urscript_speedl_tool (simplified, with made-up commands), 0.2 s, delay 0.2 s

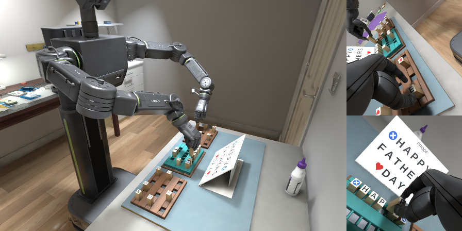R 83 485 670, 0 100 -1, 89 0 -47, 4, tips 13 27 104, 13 50 105, 6 38 53, -9 36 47, -18 36 43. L 142 518 972, 0 100 0, 39 0 92, 15, tips 13 -20 104, 13 -58 106, 6 -36 62, -8 -34 55, -18 -33 50. Base. Camera 588, 0 45 89, 100 -1 0

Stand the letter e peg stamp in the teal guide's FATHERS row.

right: speedl(in_tool([-0.001, -0.001, 0.070, 0.00, 0.00, 0.00]), a=5)
right: rq_move(255)
right: set_thumb([0.000, 0.000, 0.000])
right: set_index([0.000, 0.000, 0.000])
right: set_middle([0.000, 0.000, 0.000])
right: set_ring([0.000, 0.000, 0.000])
right: set_little([0.000, 0.000, 0.000])
left: speedl(in_tool([0.000, 0.000, 0.010, 0.00, 0.00, 0.00]), a=5)
left: rq_move(240)
left: set_thumb([0.000, 0.016, 0.000])
left: set_index([0.001, 0.015, -0.005])
left: set_middle([0.000, 0.000, 0.000])
left: set_ring([0.000, 0.000, 0.000])
left: set_little([0.000, 0.000, 0.000])
set_base([0.000, 0.000, 0.00])
